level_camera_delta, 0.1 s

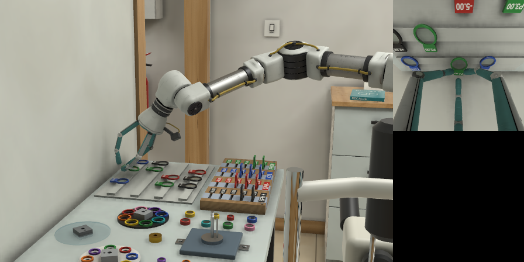R -218 499 1611, -55 83 13, -59 -28 -76, 22, tips 0 -19 199, 16 10 199, -12 7 198. Base. Camera 542, 0 24 97, 100 0 0

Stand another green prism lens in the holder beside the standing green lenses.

R555490517502500511485t500504499i496495498m500500500 B500500500
